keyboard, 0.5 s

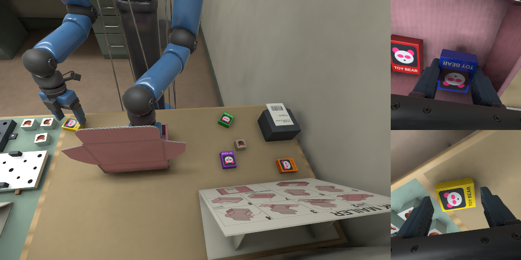R -420 580 421, -2 99 -14, 98 0 -18, 76. L -111 571 288, 1 99 -13, 99 0 10, 49. Base. Camera 623, 7 83 56, 100 -8 0

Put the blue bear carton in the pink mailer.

R> a1 f22 s3 x1 L> f28 s2 x1
